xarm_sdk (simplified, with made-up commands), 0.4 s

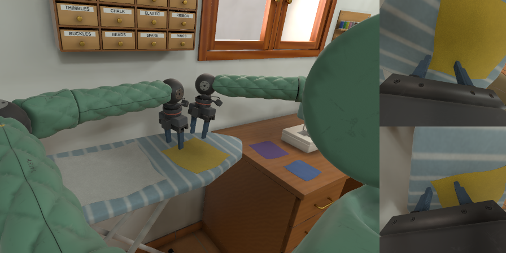R 809 -273 895, -5 12 -99, -97 -25 2, 54. L 768 -138 899, 1 -12 -99, -97 -24 2, 58. Camera 30 278 1353, 76 -50 -41, -52 -85 7
right.set_servo_cartesian([809.4, -273.5, 894.6, 178.9, 7.3, -75.5])
right.set_gripper_position(417)
left.set_servo_cartesian([768.4, -138.1, 898.7, 178.8, -6.6, -75.8])
left.set_gripper_position(448)

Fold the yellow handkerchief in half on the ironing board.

right.set_servo_cartesian([812.6, -272.1, 886.2, 179.2, 7.2, -75.6])
left.set_servo_cartesian([771.2, -143.5, 887.0, 179.0, -6.8, -75.6])
